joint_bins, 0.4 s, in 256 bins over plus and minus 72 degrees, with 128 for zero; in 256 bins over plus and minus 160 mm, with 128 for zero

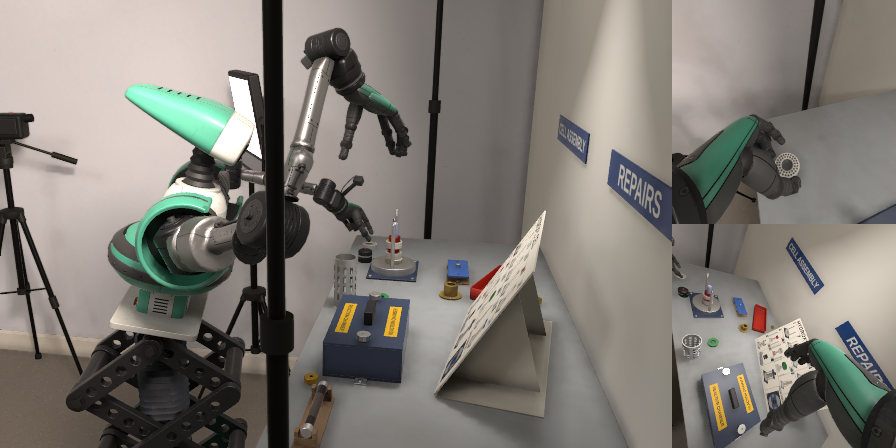R joints 126 51 -48 90 -85 115 -159, 434 -244 423, 0 -1 -100, 91 42 0, 96, tips 15 -12 123, 21 106 124, 4 106 125, -13 107 122, -28 104 102. L joints 127 90 -120 121 39 -71 129, 541 436 49, 55 -15 -82, -26 -97 0, 36, tips 15 -12 125, 15 -82 125, 6 -44 74, -10 -40 66, -21 -39 59. Torso joints 174. Base. Camera 253 -1455 629, 9 96 -28, 100 -9 1

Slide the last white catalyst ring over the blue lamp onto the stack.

128 128 128 128 128 128 128 255 128 128 128 128 128 128 128 128 128 128 128 128 128 128 128 124 127 126 127 124 131 132 95 128 128 128 128 128 128 128 128 128 128 128 128 128 128 128 128 128 128 128
